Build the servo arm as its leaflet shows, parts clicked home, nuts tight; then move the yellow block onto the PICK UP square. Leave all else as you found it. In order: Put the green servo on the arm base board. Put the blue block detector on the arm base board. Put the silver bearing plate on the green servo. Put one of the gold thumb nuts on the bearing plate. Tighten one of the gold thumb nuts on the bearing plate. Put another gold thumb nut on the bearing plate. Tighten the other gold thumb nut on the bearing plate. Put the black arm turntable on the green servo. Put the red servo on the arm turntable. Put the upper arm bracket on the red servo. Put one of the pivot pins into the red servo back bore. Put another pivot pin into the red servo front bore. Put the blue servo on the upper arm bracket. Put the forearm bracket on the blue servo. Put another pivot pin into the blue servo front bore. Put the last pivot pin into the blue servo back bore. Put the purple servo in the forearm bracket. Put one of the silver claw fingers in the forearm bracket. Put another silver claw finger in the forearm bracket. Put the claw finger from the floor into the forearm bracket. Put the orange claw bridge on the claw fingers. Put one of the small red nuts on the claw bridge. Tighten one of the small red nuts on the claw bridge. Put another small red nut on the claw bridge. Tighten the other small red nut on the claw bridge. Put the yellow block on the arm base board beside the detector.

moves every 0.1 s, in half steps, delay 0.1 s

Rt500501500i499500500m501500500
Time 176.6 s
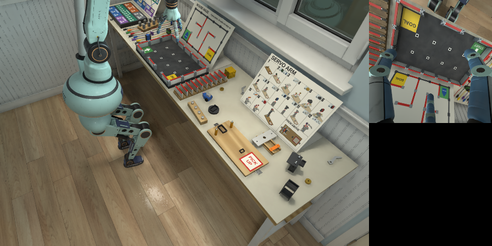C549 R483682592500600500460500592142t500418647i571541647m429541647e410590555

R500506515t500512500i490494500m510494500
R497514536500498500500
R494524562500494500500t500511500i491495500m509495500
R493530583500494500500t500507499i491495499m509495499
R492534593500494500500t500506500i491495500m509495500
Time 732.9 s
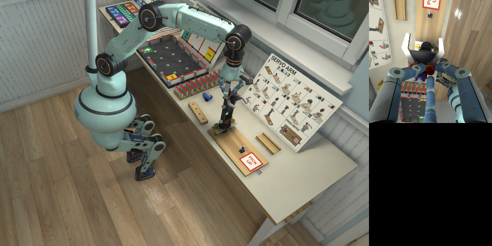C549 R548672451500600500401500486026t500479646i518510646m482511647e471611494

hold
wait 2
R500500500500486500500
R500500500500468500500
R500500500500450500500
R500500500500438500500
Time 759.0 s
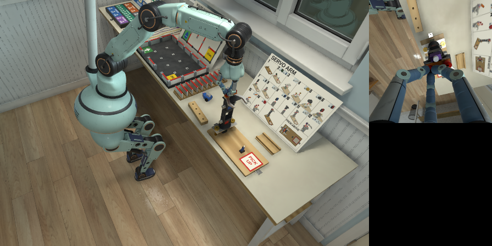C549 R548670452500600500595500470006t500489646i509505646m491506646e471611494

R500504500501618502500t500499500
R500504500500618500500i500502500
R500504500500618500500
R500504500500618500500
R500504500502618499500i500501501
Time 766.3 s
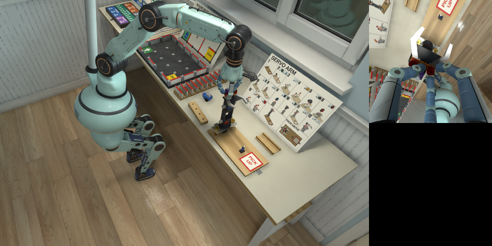C549 R548672452500600500412500453025t500480646i518510646m482511646e471611494

R500500500500450500500
R500500500500464500500
R500500500500482500500
Rt500505500i496498500m504498500
hold
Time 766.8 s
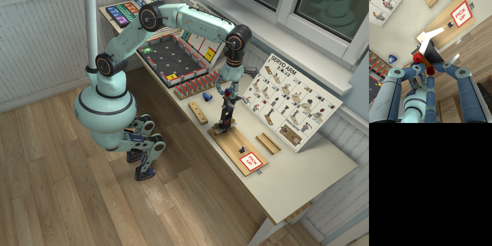C549 R548672452500600499438499421025t500480646i518510646m482511646e471611494

Rt500505500i496498500m504498500
Rt500505500i496498500m504497500
Rt500505500i496498500m504497500
Rt500499500i499500500m504497500
Rt500506497i492495496m508495496
Rt500513493i484490490m516491490
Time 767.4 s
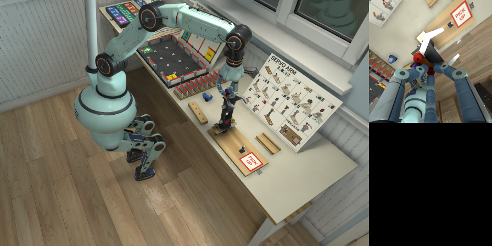C549 R548672452500600499438500421015t500485647i514508647m487508647e471611494

Rt500514493i483490490
R500500500500514500500i485491491m514492491
R500500500500528500500m513491491
R500500500500542500500
R500500500500550500500
R500500500500546500500
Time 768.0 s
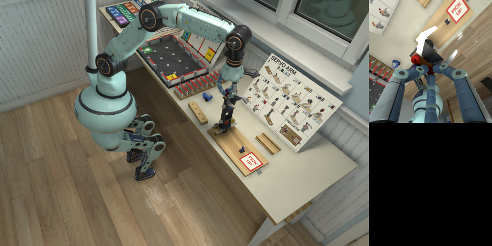C549 R548672452500600500428500431012t500486646i513507646m490508646e471611494

R500500500500532500500t500513493i482493490m511489492
R500500500500518500500t500514492i480493489m512488491
Rt500511494i484494491m510491493
Rt500503499i494498498m504498498
Rt500498500i501500500m500502500
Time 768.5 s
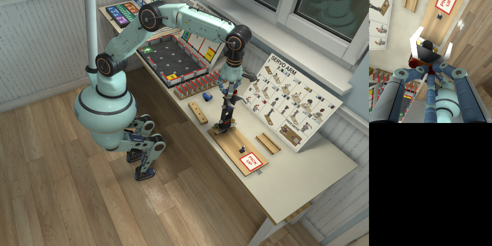C549 R548673452500600500410500456011t500487646i515505646m490507645e471611494

Rt500496500i502501500m498503500
Rt500495500i504502500m496503500
hold
Ri502502500
Rt500498500i500502500m498500501
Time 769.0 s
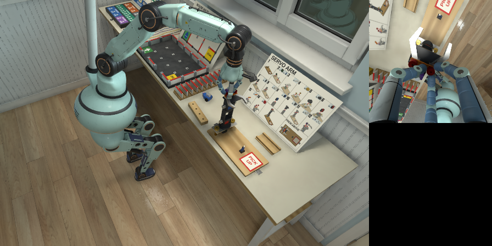C549 R548672452500600500410500456021t500482646i519507647m487510645e471611494

Ri499502500m497500501
Ri499502500
hold
Rm498500500
Ri500501500
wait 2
R500480500
R500458500
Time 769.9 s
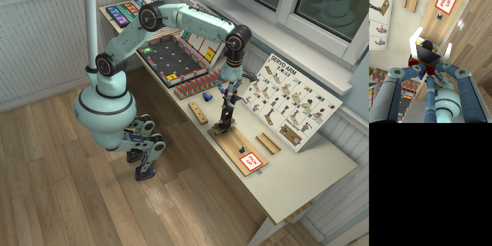C549 R548672452500600500410500456025t500480646i518510647m482511646e471611494

R498438501
R499428502
R503432512
R507452525t500493501i505503500m495503501
R511482547502498499500t500481501i515509500m484509501
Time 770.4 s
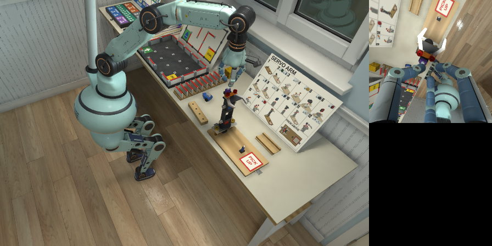C549 R548655453500600500410500456025t500480646i518510647m482511646e472612492

R514512567501498498500t500474500i522513500m478513500
R518534580501500498500
R521548585501500498500m489506499
R522552587503498497500
R520552590503498497500
